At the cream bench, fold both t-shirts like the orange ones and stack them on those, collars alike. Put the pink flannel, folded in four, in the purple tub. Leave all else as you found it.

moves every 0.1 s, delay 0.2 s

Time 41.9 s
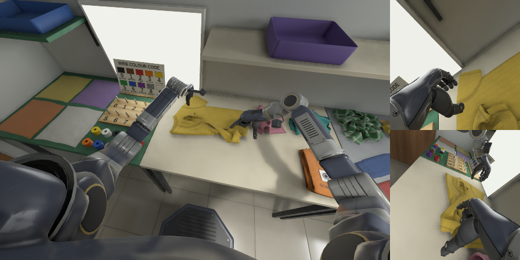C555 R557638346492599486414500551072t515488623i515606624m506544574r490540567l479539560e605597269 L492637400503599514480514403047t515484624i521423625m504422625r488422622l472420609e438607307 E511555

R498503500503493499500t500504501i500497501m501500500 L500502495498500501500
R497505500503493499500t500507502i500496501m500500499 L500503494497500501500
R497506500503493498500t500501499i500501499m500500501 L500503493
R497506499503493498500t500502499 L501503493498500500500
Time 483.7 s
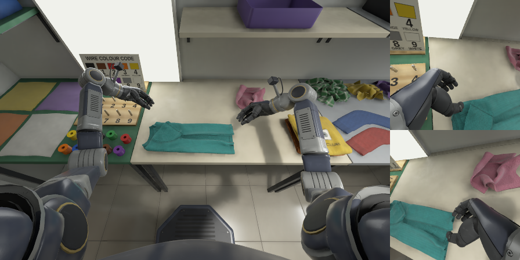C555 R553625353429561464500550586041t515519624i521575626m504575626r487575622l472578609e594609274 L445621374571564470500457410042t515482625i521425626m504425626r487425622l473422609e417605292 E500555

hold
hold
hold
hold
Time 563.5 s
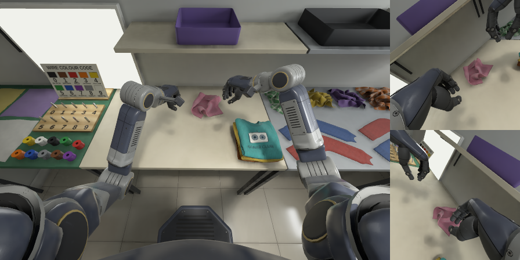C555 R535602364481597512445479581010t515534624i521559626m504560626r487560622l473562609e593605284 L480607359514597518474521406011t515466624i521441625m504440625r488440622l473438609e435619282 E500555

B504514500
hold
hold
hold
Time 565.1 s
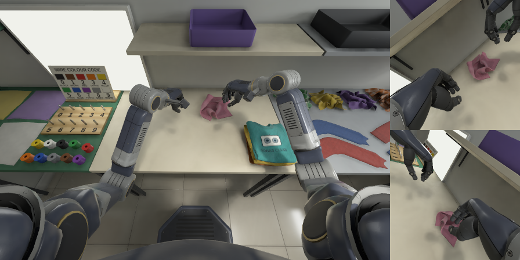C555 R536610366482598510441481578010t515534624i521559626m504560626r487560622l473562609e591607283 L484614361513598516474519405011t515466624i521441625m504440625r488440622l473438609e436620281 E500555

R505529514499495497500 L519525514498500502500
R505527515499495497500 L519523515497500502500
R505524516499496496500 L520521515497500502500
R505522518499496496500 L521519517498500502500
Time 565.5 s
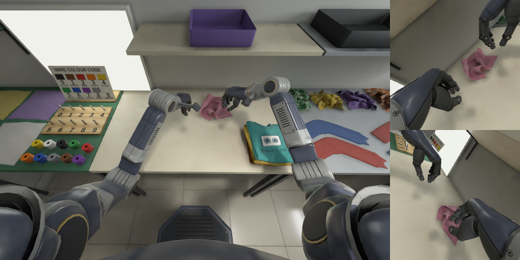C555 R539623371485599506434486574010t515534624i521559626m504560626r487560622l473562609e589607284 L492626367510599512473514405011t515466624i521441625m504440625r488440622l473438609e439620283 E500555

R505520521499496496500e496486519 L522518520497500502500
R506517527499496495500 L523516524496500503500
R506516530499496494500 L524514526497499503500
R505515530499497495500 L523513526497499503500
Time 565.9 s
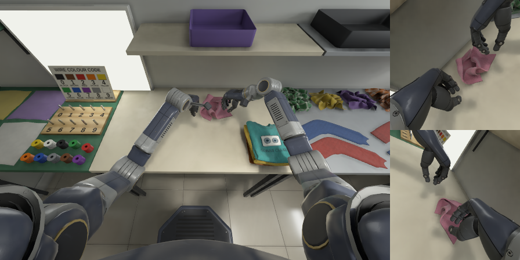C555 R541634380491600503429491570010t515534624i521559626m504560626r487560622l473562609e587603290 L501635375506600507473508404011t515466624i521441625m504440625r488440622l473438609e444615290 E500555

R504516527499497495500 L520514524497500503500
R503519519 L516517518498500502500
R501522511500499498500 L512520511
R500523506 L507522505
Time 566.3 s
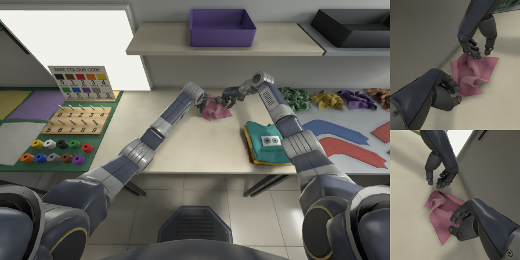C555 R544641393498600500424499566010t515534624i521559626m504560626r487560622l473562609e580594302 L511642386501600501473501404011t515466624i521441625m504440625r488440622l473438609e453605301 E500555

R499523502 L504523502501500500500
R500519500 L502520500
R500514499 L501514499
R500507498 L499507499
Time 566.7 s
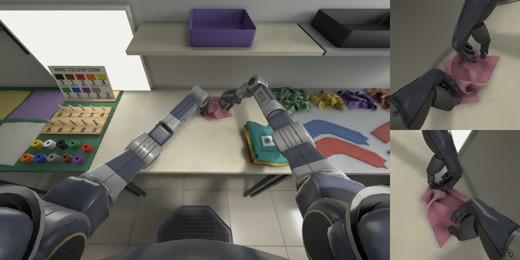C555 R545652396500600499424500565010t515534624i521559626m504560626r487560622l473562609e574592306 L515652389500600500473500404011t515466624i521441625m504440625r488440622l473438609e459602302 E500555

Lr499500500
Ri500501500
Li501500501
Rm499501500 L498502498m500500501
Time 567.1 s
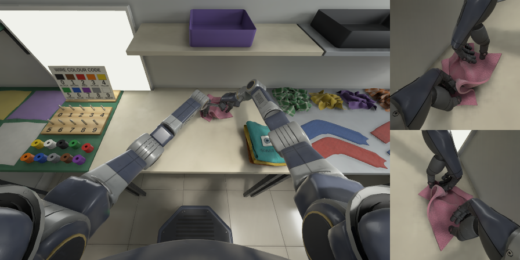C555 R545655397500600500424500565010t515534624i521559626m504559625r487560621l473562609e572592307 L516655390500600501473501404011t515466624i521441625m504440625r488440622l473438609e460602302 E500555

R497501497500501500500i500501500 L496502497499502500500
R495501496 L492502496499504500500
R493501494500502500500m500501500 L487502494500505500500
R491501493499503500500 L484502492500507500500i500500499
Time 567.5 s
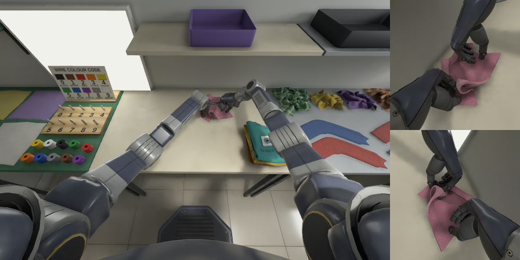C555 R544655397500600501424500566010t515534624i521559625m504559625r487560621l473562609e572593306 L515655390500600500471500404011t515466624i522441626m504440625r487440622l473438609e459602302 E500555

R489501491499503500500t501499500 L480502491499509500500r500500499
R487501489500504500500 L478502490499510500500
R487501488500504500500 L478502488499511501500i499499500r501500500e479509493
R488501487499504500500e507508491 L478501487499511501500e480508493
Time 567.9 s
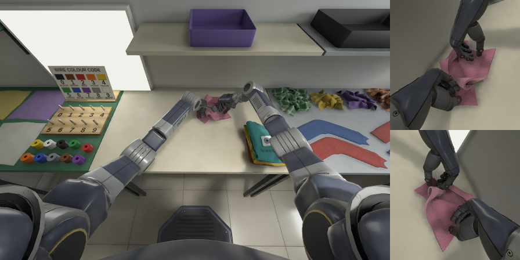C555 R541655395500600500427500568010t514534624i521559625m504560625r487560621l473562609e573596303 L508655387500600501460501408010t515466624i522441625m504441626r487440621l473438609e453606299 E500555

R489501486499504500500i500501500 L479501487499510500500e482508491
R490501486500503500500m501500501 L480502487499510500500
R490501485500503500500 L480501487499510500500r500499500
R491500484499504500500 L480501486499510500500
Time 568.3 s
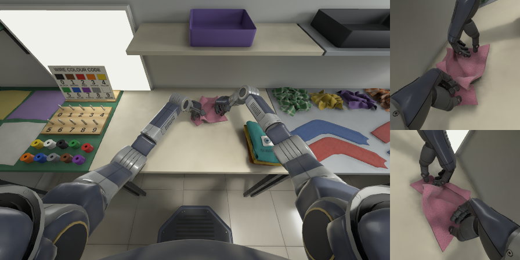C555 R536655390500600500431500573011t515534624i521560625m504560625r487560621l473562609e577600299 L500655383500600501447501415011t515466624i521440625m504440626r488440621l473438609e445611295 E500555

R492501484499504500500t502500500 L480502486500510500500
R492501483500503500500 L481502485500510500500m499500499
R492501481500503500500 L481501484499509500500r499500500
R492501480499503500500 L482501484499509500500
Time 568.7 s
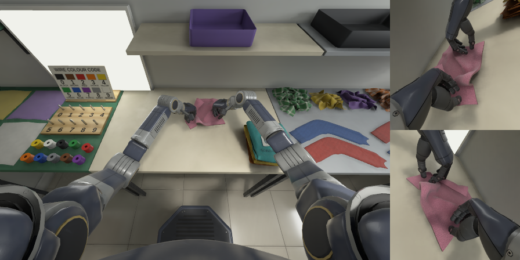C555 R532655384500600501435500576010t515534624i521560625m505560626r487560621l473562609e579605294 L492655378500600501435501424011t515466624i521440625m504440626r488439621l473438609e439614291 E500555

R492501480499503500500t500499500i500499500m499501499 L482501484499509501500t499500500m500501500
R493501479499503500500 L483501483499509501500i501501500
R493501477499503500500 L483501483499509500500r500501501
R494501476500503500500 L483501482500509500500m501500500
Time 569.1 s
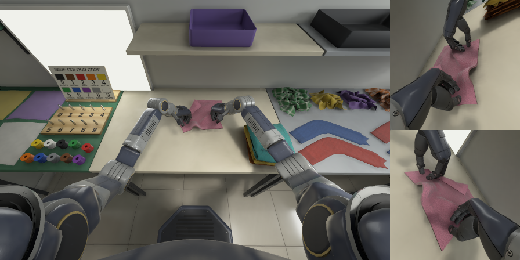C555 R529655377500600501439500579010t516534624i521560625m504560625r487560621l473562609e580610288 L485655371500600501425500433010t515465624i521440625m503440625r487439621l473438609e434617286 E500555

R494501476500503500500t500502500i500499500r500495500l500495500 L484501481500508500500t500501500
R495501476499503500500t500506498i500497499m500499500e501509483 L485501481499508500500i500500501
R496501477499503500500t501510497i500495498m501498499 L486501483499507500500t500502500r501501499
R496500480499503500500 L488501486499506500500
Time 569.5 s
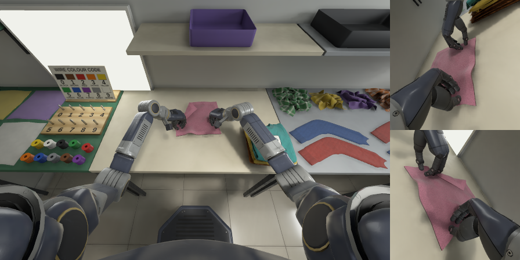C555 R527655367500600501442499581009t515536624i521559625m504560625r487557622l473559610e580615280 L478655364500600501418501443009t514465624i522441625m504441625r487440622l473438609e431620281 E500555

R497500485t500504499 L491501488499505501500
R499500490m500499500 L493501491499503501500t501501500i499501499
R500500494 L496501494
Rt500499500i500499500 L498501497500501500500t501501501m500501501
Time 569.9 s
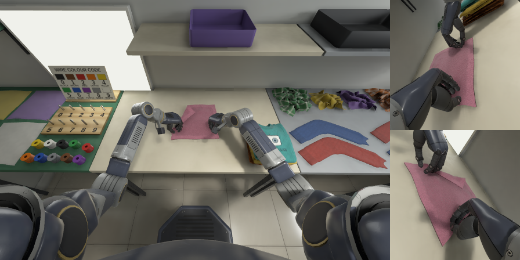C555 R525656360500600500445500583000t516543621i521555624m505559624r487555621l473557609e580619274 L474655359500600501413500450011t514466624i522440626m504440625r488440622l473438609e430621277 E500555

Rt500498501r500499500
Rt500497501i500500501 Lt500498500i500504499m500501500r500506500l499506500
Rt500496502i500501501m500500501 Lt501493498i500506499m500502499r500507500l499507500 B499500500
Rl500499500 Lt500494498i500505499l500506500 B494503500
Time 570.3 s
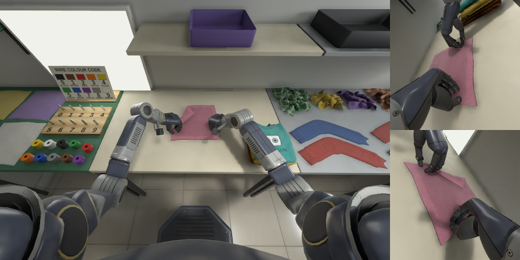C555 R525656359500600500445500583000t516542622i521555624m504559624r487554622l473557609e580619273 L474655359500600501413501451011t515466625i521440626m504441626r488441621l473438609e429621276 E500555

Rt500497501r500499500 L499501498t500497499 B483509500
Rl500498500 Lt500501500i500501500 B470516500
Lt500502501i501500500 B460522500
Rt500497501 Lt500502501 B452526500
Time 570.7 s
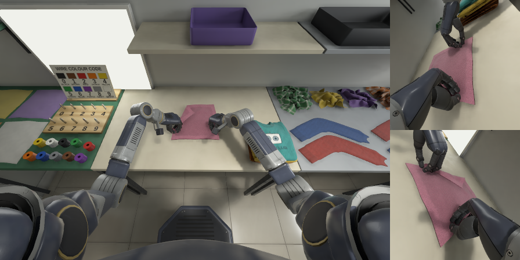C555 R525655359500600500445500583003t516540623i521556625m504559625r487554622l473556609e579619273 L473655358500600501413500451004t515461623i521444625m504442625r488446622l473445610e429621276 E500555

Ll500501500 B448528500
Li499500500r500501500 B447528500
B450527500
B455525499
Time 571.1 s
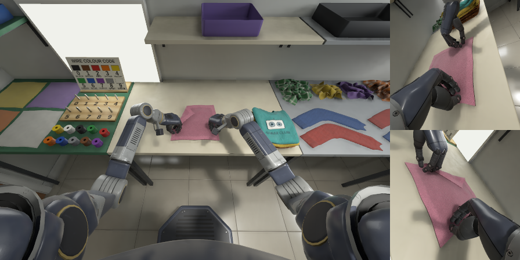C555 R526655359500600500445500583005t515538624i521556625m504559625r487553621l473555609e582619276 L474655358500600501413501451006t515463624i522443625m504442625r488447622l473445610e431622279 E500555

Li500501500r500501500 B462521499
Ri500501500 Lt500501500 B472515500
B484508500
hold
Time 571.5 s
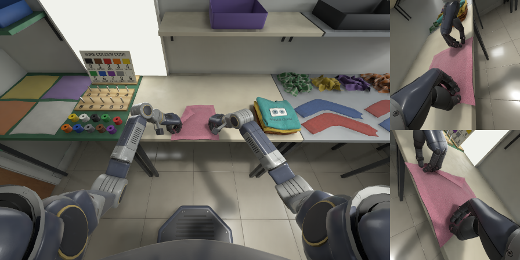C555 R526655360500600500445500583005t515538624i521556625m504559625r487553621l473555609e581619276 L474655359500600501413501451006t515463624i521443625m504442625r488447622l473446610e431621279 E500555

hold
hold
hold
Rt499499500
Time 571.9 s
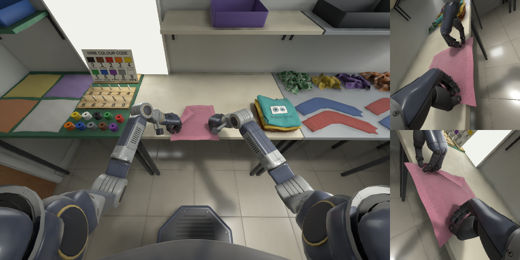C555 R525655359500600500445500583005t516537624i521556625m504558625r487553621l473555609e579619273 L473655359500600500413500451006t515464624i521444625m504443625r488448622l473446610e429621276 E500555

hold
hold
R500500497 L500500498
R500500495 L500500497
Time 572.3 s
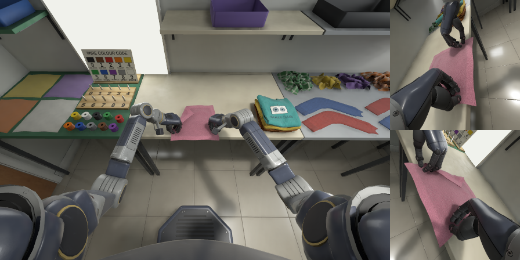C555 R526655359500600500445500583005t516538624i521557625m504559625r487553621l473555609e580619273 L474655359500600501413501451006t515464624i521444625m504442625r488448622l473446610e430621276 E500555

R500501494 L500501496
R499500494 L500500495499499500500
R500495495499501501500t500498501i500502501r500502500l500502500 L499495496499498500500t500501500i500499500m500499500r500498500l499498500
R501490497499502502500t500495501i500505501m500503500r500507500l500506500 L499490498498497499500t500503500i500496500m500497500r500493500l500494500
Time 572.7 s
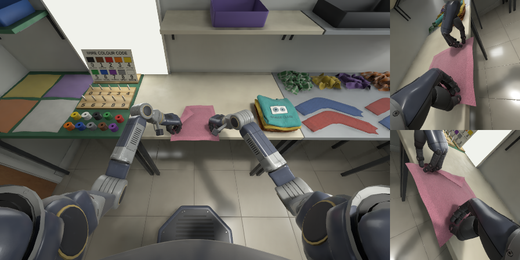C555 R525655358500600500445500583005t515537624i521557625m504559625r487553621l473555609e580620272 L474655358500600500413500451006t515464624i521444625m504442625r488448622l473446610e430622276 E500555

R502486500499502503500t500492500i500508500m500506500r500512500l499511500 L498486500497495498500t500507500i500492500m500493500r500489500l500490500
R503485500497503504500t500496500i500504500m500503500r500508500l500508500 L497485500496494497500t500504500i500495500m500496500l500494500
R505488499497504506500t500492500i500507500m500507500r500509500l501508500 L495489500495492496500t500508500i500492500m500492500r500490500l500490500
R507492498497505508500t500496500i500503500m500503500r500504500l500505500 L493493499494490495500t500504500i500496500m500496500r500495500l500493500
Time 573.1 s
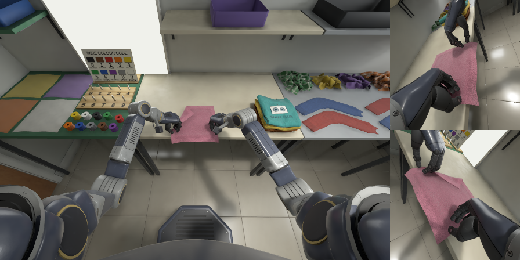C555 R526651357497600498447500585016t515532624i521563625m504563625r487562621l472563610e580620271 L473651357502600497416500446015t515468624i521438625m504438625r488439622l473438610e429621276 E500555

R509495497497506509500t500493500i500507500m500507500r500507500l500508500 L492495498494488493500t500507500i500493500m500493500r500493500l500491500
R510496496497506509500t500497500i500503500m500503500r500503500l500504500 L491495496494488492500t500504500i500496500m500497500r500496500l500496500
R510496495497506509500t500494500i500506500m500506500r500506500l500506500 L490496495494488492500t500506500i500494500m500494500r500494500l500494500
R511496494498506510500t500496500i500503500m500503500r500503500 L488497495495488491500
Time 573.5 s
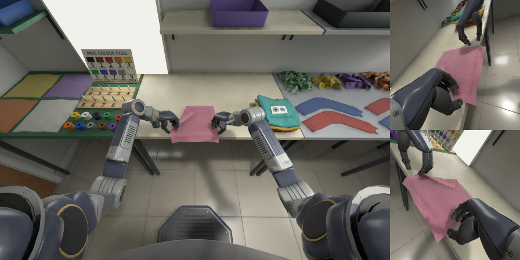C555 R529648356484599494454498589028t515525624i521569625m504569625r487569621l473571610e580620269 L470648356512599489426502433029t515475624i521432625m504431625r488431622l473429610e429622275 E500555

R511498493498506511500t500494500i500505500m500505500r500505500l500506500 L488498494495488491500t500505500i500495500m500495500r500495500l500495500
R512498493499506511500 L488498493496488490500t500504500i500496500m500496500r500496500l500496500
R512499493500506510500t500496500i500504500m500504500r500504500l500504500 L488498493497488489500t500504500i500496500r500496500l500496500
R512499493500505511500t500497500i500503500m500503500r500503500l500503500 L488499493498489489500t500504500i500496500m500497500r500497500l500496500
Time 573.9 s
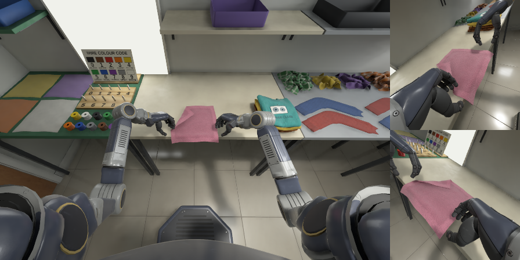C555 R533647354468595493463495593039t515520624i521574625m504574625r487575622l473577610e579623263 L466647354528595485440505420040t515480624i521426625m504425625r488425622l473423610e430624271 E500555

R511499492500505511500t500497500i500503500m500503500r500503500 L489499493499490490500
R510500492501505511500t500496500i500503500m500503500r500503500l500503500 L489500493499490489500t500503500i500497500m500497500r500497500l500498500
R509500493502505511500t500497500 L490500493500490489500
R509500493502505510500t500497500i500503500m500503500r500503500l500503500 L491500493501490489500t500503500i500498500m500497500r500497500l500498500
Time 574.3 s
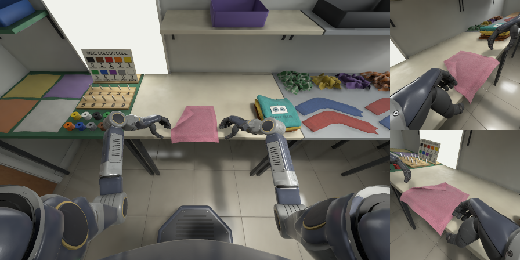C555 R537646351453588497472489595047t515516624i521578625m504578625r487578621l473580610e574626255 L461646352546588488455511411048t515484624i521421625m504422625r488421622l473419610e432627263 E500555

R508500493503505510500 L492501493502491490500
R507501493504504510500t500498500i500503500m500502500r500503500l500502500 L493501493503492490500t500503500i500498500m500498500r500498500l500498499
R507503493506504511500 L493502493504492488500
R506504493508504512500t500498500i500502500m500502500r500502500l500502500 L494503492506492488500i500498500m500498500r500498500l500498500
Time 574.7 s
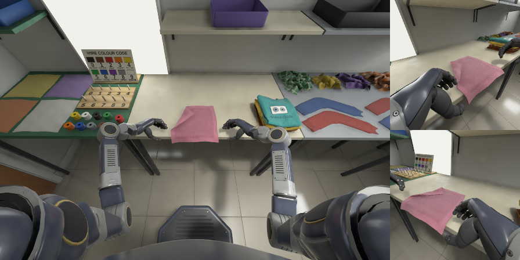C555 R540646349439579504482481597053t515513624i521581625m504581625r487581621l472584610e567629248 L458646349561580498471519406053t515487624i521419625m504419625r488418622l473416610e437629256 E500555

R506505492509504512500 L494505492509493488500
R506505492510503511500t500498500i500501500m500502500r500501500 L495505492511494488500t501502500i500498500m500498500r500498500l500498500
R505506493512502510500i500501500 L495506493512495489500
R504506494513502509500i500501500m500501500r500501500l500501500 L495506493512495491500
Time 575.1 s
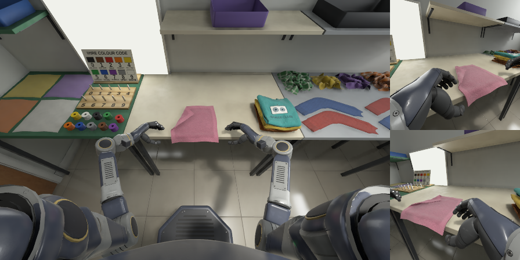C555 R543647346427566517492467594057t515511624i521583625m504583625r487584621l472586610e558630243 L456647347574566513487534407057t514489624i521417625m504417625r488416622l473414609e443631248 E500555

R503506495513501507500t500499500 L497506494513497493500
R502506495514500505500 L498507496514498494500
R501506497514500503500 L499507498514499496500
R500507499515500501500 L500507499515500498500
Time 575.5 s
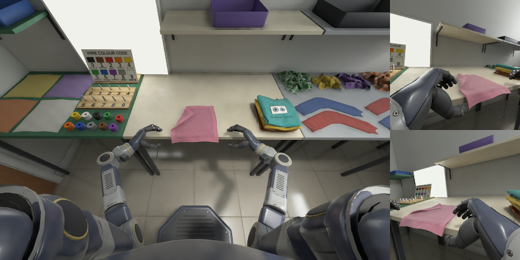C555 R544649345420552531499448586059t515510624i521584625m504584625r487584621l472587610e552631241 L454649345580552529498552415059t515490624i521416625m504416625r488415622l473413609e448631243 E500555

R498508502517499501500 L502507501517501499500
R496509504518499501500 L504508504518501500500
R494509506519499500500 L506509506518501500500
R493509507518500500500 L507509507518501500500
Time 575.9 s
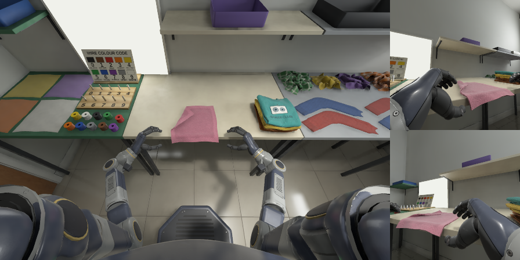C555 R544652346419541542501429571059t515509624i521584625m504584625r487585621l472587610e554631242 L455652346582541541500571430060t515490624i521416625m504416625r488415622l473413609e446631244 E500555

R492507508515500500500e524496518 L508508508516500500500
R491505508512500500500e520496518 L510506508512500500500
R489503507508500500500 L513503506507500500500
R484501505 L516501505503500500500
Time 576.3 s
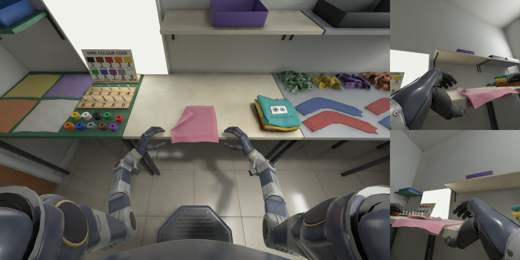C555 R540656349418529550500414551059t515509624i521584625m504584625r487585621l472587610e564630248 L458656350582529549500586449060t515490624i521416625m504416625r488415622l473413609e441630252 E500555

R480499504 L519500503
R479499502 L521499502
R482499501 L519499501
R486499501 L514499501
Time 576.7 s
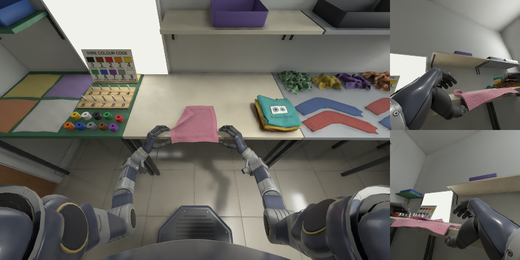C555 R533656352418527551500412547059t515509624i521584625m504584625r487585621l472587610e566629252 L465656352582527550500588453060t515490624i521416625m504416625r488415622l473413609e440630254 E500555

R493499500 L507498500
R498499499
R500499499
L500500499
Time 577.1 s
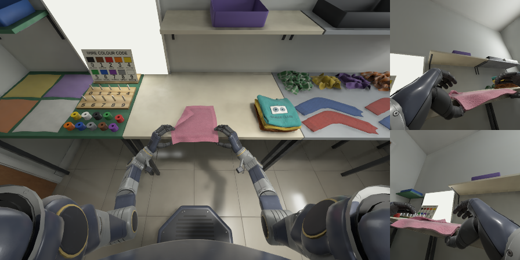C555 R528656352418527551500412547059t515509624i521584625m504584625r487585621l472587610e564629252 L471656353582527550500588453060t515490624i521416625m504416625r488415622l473413609e442630253 E500555

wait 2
L500499500
R501499500
L500499500
hold
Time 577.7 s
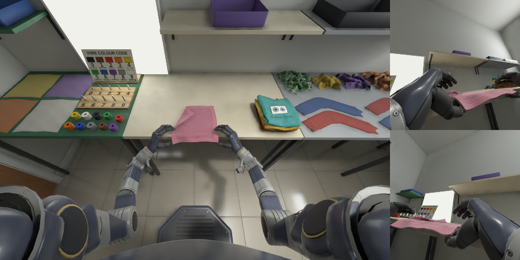C555 R528656352418527551500412547059t515509624i521584625m504584625r487585621l472587610e564629252 L471656353582527550500588453060t515490624i521416625m504416625r488415622l473413609e442630253 E500555

hold
hold
R499496500 L501496500
R499493501t500501500i500499500r500497500l500497500 L501493501t500499500i500501500m500501500r500501500l500501500
R500492501m500499500r500499500l500498500 L501493500
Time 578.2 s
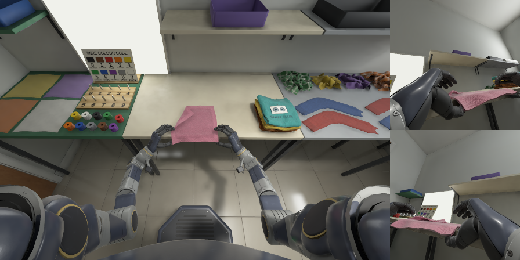C555 R528656353418527551500412547059t515509624i521584625m504584625r487585621l472587610e565629252 L471656353582527550500588453060t515490624i521416625m504416625r488415622l473413609e442630254 E500555

R500492500t500503500i500497500m500497500r500497500l500498499 L501493500t500497500i500503500m500503500r500503500l500503500
R499492499t501506500m500498500r500495500l500495499 L500493499t500493500m500501500r500506500l500506500
R500493499t500503500i500497500m500497500r500497500l500498500 L500492498t500496500i500503500m500503500r500503500l500503500
R500493498t500501500i500499500m500499500r500495500l500495500 L499492498t500499500i500501500m500500501r500505500l500505500
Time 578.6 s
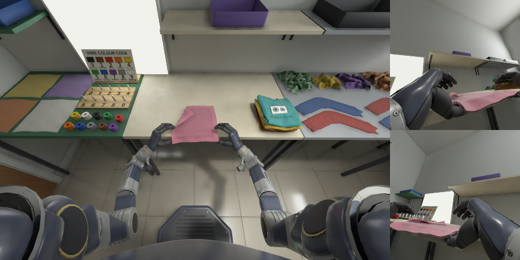C555 R528653353418527551500412547056t515511624i521582625m504582625r487582621l472584609e564629251 L471653354582527550500588453056t515489624i521418625m504418625r488417622l473416609e442630252 E500555

R500493497t500506500i500496500m500497500r500496500l500496500 L499493498t500494500i500504500m500502500r500504500
R500496497t500503500m500497500l500497500 L499497497t500498500m500503500
R500501497t500508500i500491500m500491500r500495500l500495500 L500501497t500496501i500509500m500509500r500506500l499505500
R500503497t500504500i500495500m500495500r500495500l500495500 L500503497t499497500i500505500m500510500l499505500
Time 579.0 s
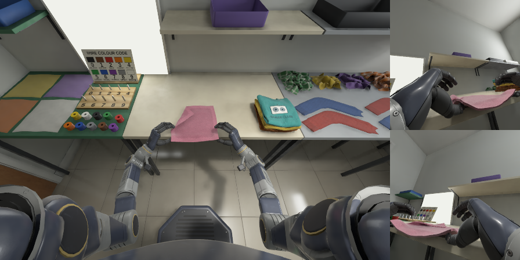C555 R528650353418527551500412547048t515516624i521579625m504580625r487576622l472578609e562630249 L471650353582527550500588453048t515483624i521421625m504419625r488423622l473422609e443630251 E500555

R500503498t500507500i500495500m500492500r500495500l500495500 L500503498t500493500i500505500r500506500l500505500
R500502498t500503500i500495500r500495500l500495500 L500503498t500496500i500505500m500505500r500506500l500505500
R500502498t500504500i500495500m500495500r500495500l500495500 L500502498t500493500m500505500r500506500l500505500
R500503497t500504500i500495500m500495500r500495500l500495500 L500502497t500497500i500505500m500505500r500505500l500505500
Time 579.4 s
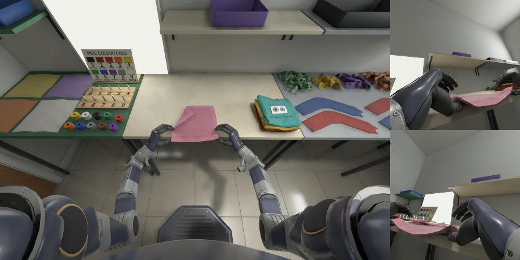C555 R528651352418527551500412547034t515523624i521572625m504571625r487571622l472573609e562630249 L471652352582527550500588453034t515478624i521428625m504430625r488430622l472427609e443630250 E500555

R500502497t500504500i500495500m500495500r500495500l500495500 L500502497t500496500i500505500m500505500r500505500l500505500
R500502498t500504500i500495500m500495500r500495500l500495500 L500502498t500496500i500505500m500505500l500505500
R500502498t500505500i500495500m500495500r500495500l500495500 L500502498t500496500i500505500m500505500r500505500l500505500
R500501498t500505500i500495500m500495500r500496500l500496500 L500502498t500496500i500505500m500505500l500504500
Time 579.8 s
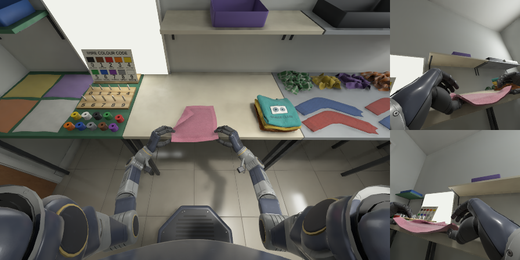C555 R528653351418527551500412547023t515527624i521565625m504565625r487564622l472566609e562630248 L471653352582527550500588453024t515474624i521435625m504436625r488437622l472433609e443630250 E500555

R499502498t500505500i500495500m500495500r500496500l500496500 L500502498t500496500i500505500m500505500r500504500l500505500
R500502498t500505500i500496500m500496500 L500501498t500496500i500505500
R500501498t500505500i500497500 L500501498t500495500i500503500l500502500
Rt500508498i500495499m500498499r500494500l501494500 Lt500497500i500501500r500502500l500501500
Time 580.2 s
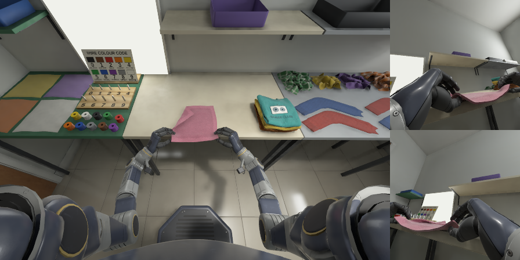C555 R528654351418527551500412547011t515533624i521559626m504559625r487559622l472561609e562630249 L471654351582527550500588453012t515469624i521441626m504442625r488441622l472439609e443630250 E500555

Rt501515495i499491497m500495498r500493500l501493500 Lt500494498i500504499m500502499r500507500l500506500
Rt502518493i499489496m500494498 Lt499497500i500504500m500503500r500504500l500503500
Rt502518493i499490496m500494498l500497500 Lt499496500i500505500m500505500r500506499l500505500
Li500505500r500506499l500505500
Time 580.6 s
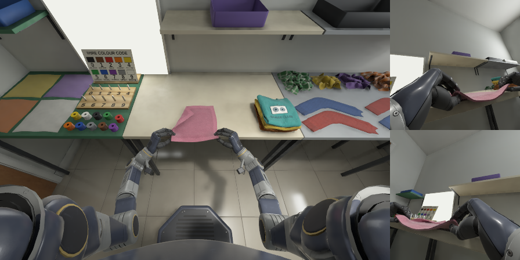C555 R528654351418527551500412547002t515539623i521555625m504556625r487553622l473554609e562630249 L471654351582527550500588453004t516463624i521444625m504444625r487446622l472444609e443630250 E500555

Ri499489496m500495498r500499500l500499500 Lt500495500i500506499m500505500
Rt502518493 Lt500494500i500507498m500505500l500505500
Rr500499500l500499500 Lm500506500
Ri500488496m500494498r500499500 Lt501489497i499507498m500503499r500501500
